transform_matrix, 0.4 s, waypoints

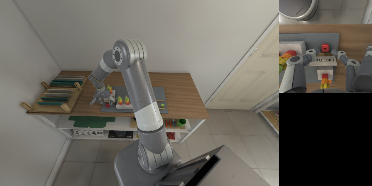R 596 65 62, 0 0 -100, 62 78 0, 37, tips 0 -31 176, 30 125 157, 0 29 178, -30 124 157. Base. Head -33 49. Camera 5 114 789, 55 -36 -75, -55 -84 0
matrix: -0.784 0.621 -0.002 0.596 0.621 0.784 0.002 0.065 0.003 0.000 -1.000 0.062; gripper: 0.037; thumb: 0.000 -0.031 0.176; index: 0.030 0.125 0.157; middle: 0.000 0.029 0.178; ring: -0.030 0.124 0.157
base: 0.000 0.000 0.000
head: -0.578 0.854

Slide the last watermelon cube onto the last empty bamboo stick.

matrix: -0.837 0.548 -0.004 0.596 0.548 0.837 0.002 0.064 0.004 0.000 -1.000 0.034; index: 0.030 0.124 0.157; ring: -0.030 0.124 0.158
head: -0.577 0.854
